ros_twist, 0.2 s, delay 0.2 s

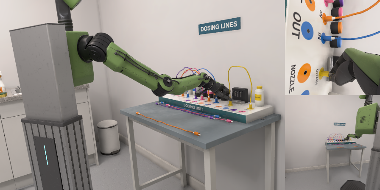R 635 -613 879, 7 -77 -64, 100 9 1, 0, tips 14 45 123, 16 57 126, 7 45 64, -10 43 57. Base. Camera -777 -854 1220, 85 49 -19, 49 -87 -9

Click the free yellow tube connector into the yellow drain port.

twist: {linear: {x: -0.007, y: 0.058, z: 0.015}, angular: {x: 0.01, y: 0.01, z: 0.02}}
gripper: {position: 0.012}
thumb: {thumb_x: 0.000, thumb_y: -0.013, thumb_z: 0.001}
index: {index_x: -0.001, index_y: 0.007, index_z: 0.003}
middle: {middle_x: 0.000, middle_y: 0.000, middle_z: 0.000}
ring: {ring_x: 0.000, ring_y: 0.000, ring_z: 0.000}
cmd_vel: {linear: {x: 0.000, y: 0.000}, angular: {z: 0.01}}
